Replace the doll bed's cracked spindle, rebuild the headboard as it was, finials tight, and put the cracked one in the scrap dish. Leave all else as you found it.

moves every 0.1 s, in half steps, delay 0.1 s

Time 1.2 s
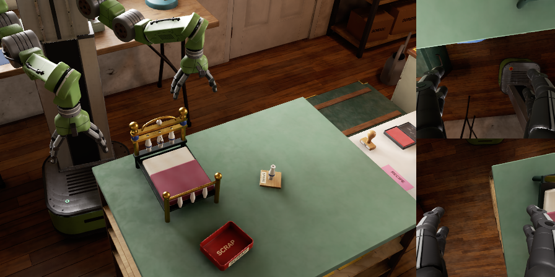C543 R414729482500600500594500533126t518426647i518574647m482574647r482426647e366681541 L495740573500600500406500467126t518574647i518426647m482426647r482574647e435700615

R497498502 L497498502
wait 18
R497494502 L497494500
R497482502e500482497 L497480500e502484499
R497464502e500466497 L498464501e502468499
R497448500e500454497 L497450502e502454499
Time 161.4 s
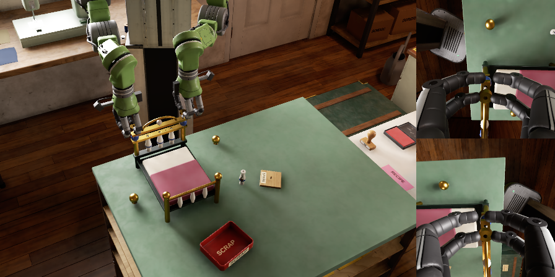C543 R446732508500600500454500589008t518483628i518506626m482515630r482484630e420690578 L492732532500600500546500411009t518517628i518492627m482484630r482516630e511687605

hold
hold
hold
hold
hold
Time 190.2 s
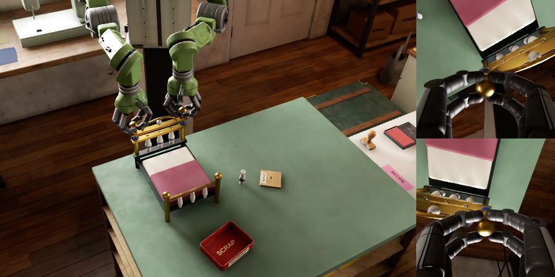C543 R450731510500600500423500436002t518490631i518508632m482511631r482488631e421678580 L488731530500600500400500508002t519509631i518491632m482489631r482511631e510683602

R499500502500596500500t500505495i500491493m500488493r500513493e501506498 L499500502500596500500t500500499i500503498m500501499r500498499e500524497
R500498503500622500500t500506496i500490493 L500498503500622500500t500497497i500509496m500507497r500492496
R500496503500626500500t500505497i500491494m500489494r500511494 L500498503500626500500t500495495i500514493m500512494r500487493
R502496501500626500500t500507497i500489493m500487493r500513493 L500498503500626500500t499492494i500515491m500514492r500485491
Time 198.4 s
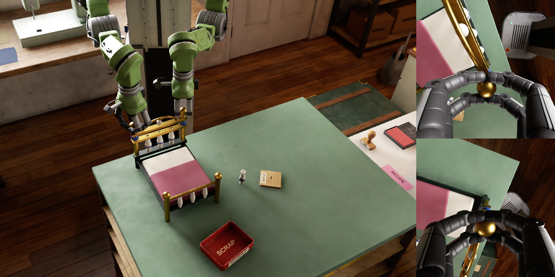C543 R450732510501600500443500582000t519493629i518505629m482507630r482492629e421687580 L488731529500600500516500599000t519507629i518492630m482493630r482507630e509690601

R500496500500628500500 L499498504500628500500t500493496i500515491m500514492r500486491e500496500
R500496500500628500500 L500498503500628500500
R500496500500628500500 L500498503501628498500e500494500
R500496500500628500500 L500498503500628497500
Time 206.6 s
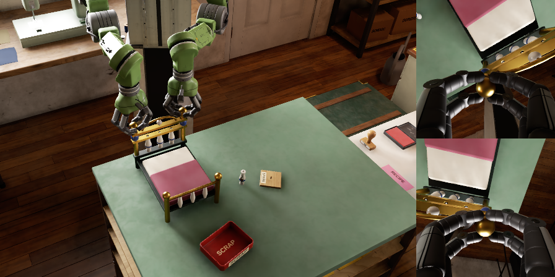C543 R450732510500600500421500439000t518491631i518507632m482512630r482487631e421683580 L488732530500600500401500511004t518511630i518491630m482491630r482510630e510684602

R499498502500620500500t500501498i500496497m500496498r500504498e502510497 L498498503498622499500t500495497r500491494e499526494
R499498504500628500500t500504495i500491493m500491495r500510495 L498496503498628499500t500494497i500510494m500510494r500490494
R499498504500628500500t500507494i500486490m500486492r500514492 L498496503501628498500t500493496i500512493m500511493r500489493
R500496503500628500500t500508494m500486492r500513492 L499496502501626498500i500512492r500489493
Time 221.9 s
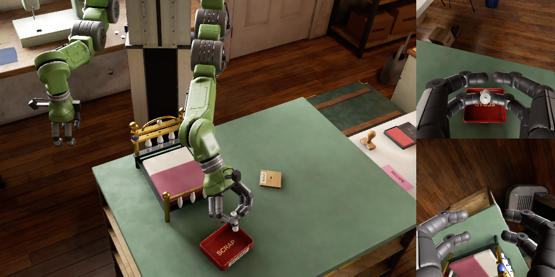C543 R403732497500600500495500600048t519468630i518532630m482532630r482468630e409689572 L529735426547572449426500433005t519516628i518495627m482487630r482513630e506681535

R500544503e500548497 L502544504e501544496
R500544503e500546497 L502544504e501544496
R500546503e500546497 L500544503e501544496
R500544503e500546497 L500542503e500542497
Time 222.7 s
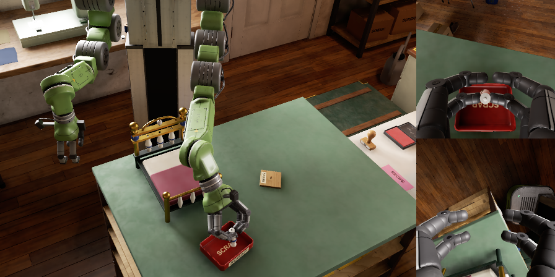C543 R403750497500600500495500600048t519468630i518532630m482532630r482468630e410707572 L529752426547572449426500433005t519516628i518495627m482487630r482513630e506699535

hold
hold
hold
hold
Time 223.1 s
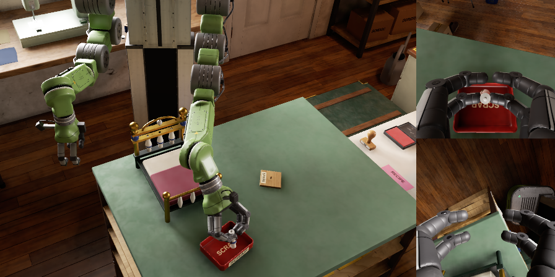C543 R403751497500600500495500600048t519468630i518532630m482532630r482468630e409708572 L529753426547572448426500433005t519516628i518495627m482487630r482513630e506701535

hold
R502498501 L500498503
hold
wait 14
L500518503
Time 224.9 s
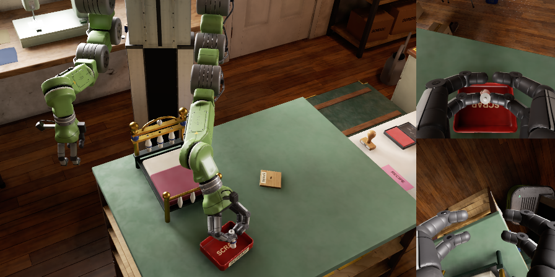C543 R403750497500600500495500600048t519468630i518532630m482532630r482468630e410708572 L529753426547572449426500433005t519516628i518495627m482487630r482513630e506701535

Re500498497 L499538502e499522494
L499540504
L498526503
L494514508502500504500
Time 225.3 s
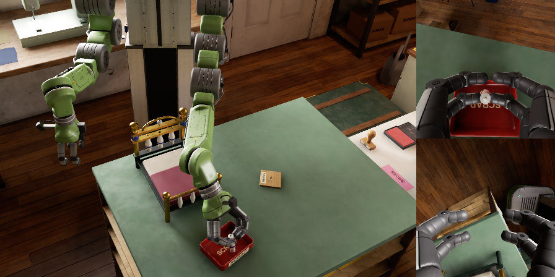C543 R403751497500600500495500600048t519468630i518532630m482532630r482468630e410707572 L529759426547572449426500433005t519516628i518495627m482487630r482513630e505704535

L489512515507500508500
L489512519512500511500
L486518519515500513500
L487524521517500515500
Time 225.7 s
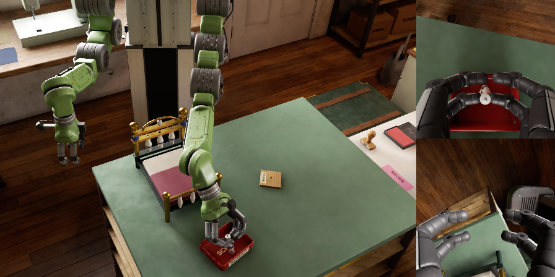C543 R403750497500600500495500600048t519468630i518532630m482532630r482468630e410707572 L527762428543577453426500433005t519516628i518495627m482487630r482513630e506702534

L487524518515500513500e505488486
Re501500496 L489520515513500512500e505494486
L493518512510500510500e505494486
L497508508505500506500e503490490
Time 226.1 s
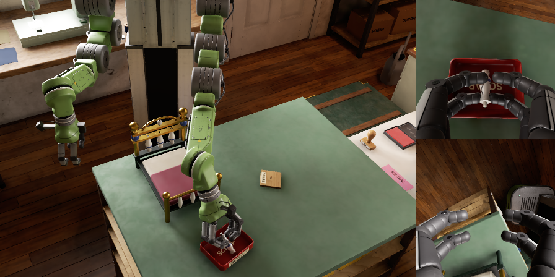C543 R403750497500600500495500600048t519468630i518532630m482532630r482468630e410707572 L524768431535585461426500433005t519516628i518495627m482487630r482513630e506701532

Le502494494
hold
hold
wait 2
L501496506
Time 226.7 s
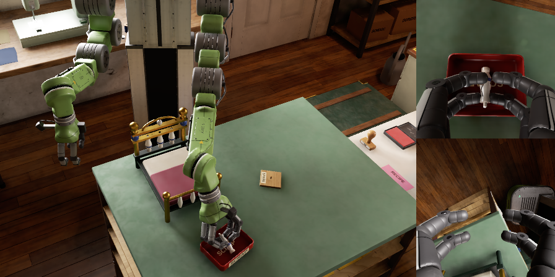C543 R403750497500600500495500600048t519468630i518532630m482532630r482468630e410707572 L524769432534586462426500433005t519516628i518495627m482487630r482513630e507701532

hold
hold
hold
hold
hold
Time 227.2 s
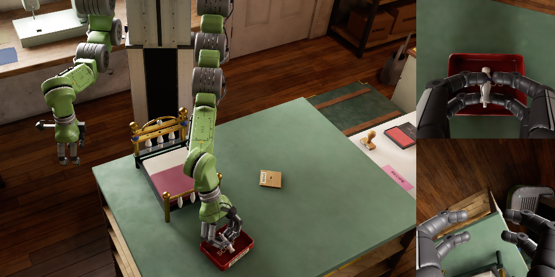C543 R403750497500600500495500600048t519468630i518532630m482532630r482468630e410707572 L524768432534586462426500433005t519516628i518495627m482487630r482513630e507701532

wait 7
Li500499501m500507497
Lt500502501i500495502m500503498r500497498
Lt500505502i500487503m500495500r500505500
Lt500506502i500483503m500491501r500509501
Lm500491501r500510501
L500494503r500507500
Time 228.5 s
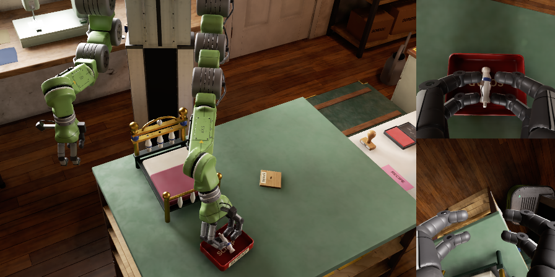C543 R403750497500600500495500600048t519468630i518532630m482532630r482468630e410707572 L524768432534586462426500433024t519522630i518482630m482481630r482519630e507701532

L500478503r500503500
L502460504m500499500
L502442504
L506436509
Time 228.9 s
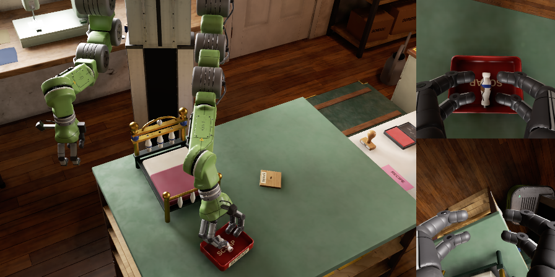C543 R403751497500600500495500600048t519468630i518532630m482532630r482468630e410707572 L524763432534586462426500433030t519523631i518477630m482477631r482523631e507700533

L518434523
L532440541e516512532
L546442556e524524542
L556440563
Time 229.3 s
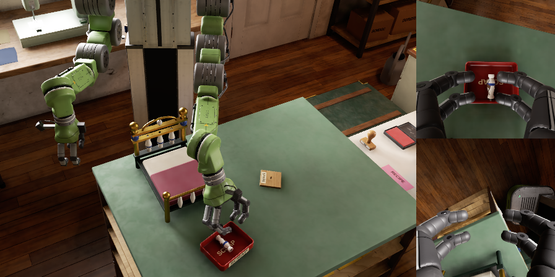C543 R403751497500600500495500600048t519468630i518532630m482532630r482468630e410707572 L527752436534586462426500433030t519523631i518477630m482477631r482523631e509700537

L558442567
L554444562
L544454552
L533466536
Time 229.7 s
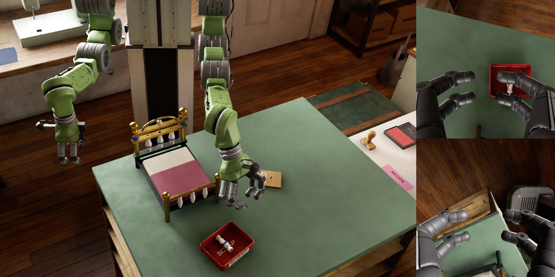C543 R403750497500600500495500600048t519468630i518532630m482532630r482468630e410707572 L539739450534586462426499433030t519523631i518477630m482477631r482523631e514704549

L517482520
hold
hold
hold
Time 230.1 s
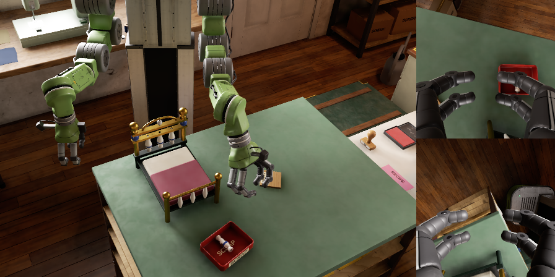C543 R403751497500600500495500600048t519468630i518532630m482532630r482468630e410707572 L542736453534586462426500433030t519523631i518477630m482477631r482523631e515704551

hold
hold
hold
hold
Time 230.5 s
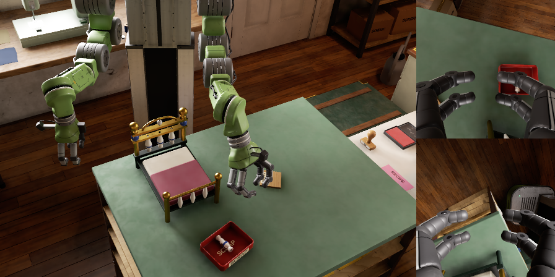C543 R403750497500600500495500600048t519468630i518532630m482532630r482468630e410707572 L542736453534586462426500433030t519523631i518477630m482477631r482523631e515704550

hold
hold
hold
hold
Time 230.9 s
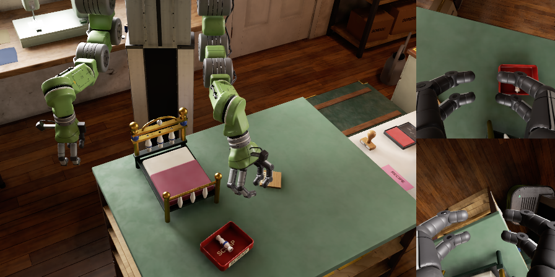C543 R403750497500600500495500600048t519468630i518532630m482532630r482468630e410707572 L542736453534586462426500433030t519523631i518477630m482477631r482523631e515704550

done
